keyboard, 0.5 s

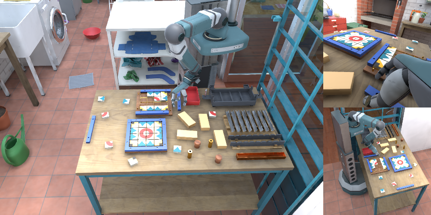R 108 1029 1085, 7 85 -52, -99 0 -14, 31, tips 15 15 125, 15 79 126, 6 43 74. Base. Camera 1067, 0 70 72, 100 0 0

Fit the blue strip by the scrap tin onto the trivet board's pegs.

> f1 k1 e1 x5 thumb 0 5 0 index 0 -7 0
